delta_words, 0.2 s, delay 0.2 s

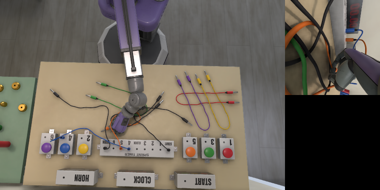R -154 1116 98, -70 72 3, -4 0 -100, 0, tips 17 39 103, 20 51 102, 7 32 74, -8 28 68, -17 30 58. Base. Camera 1120, 0 97 23, 100 0 0

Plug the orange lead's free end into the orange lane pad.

R right 41 up 24 near 1 tipaway 1 ccw 7 tipright 21t502511493i503488490m500500495r500500495l500502498 B500500500
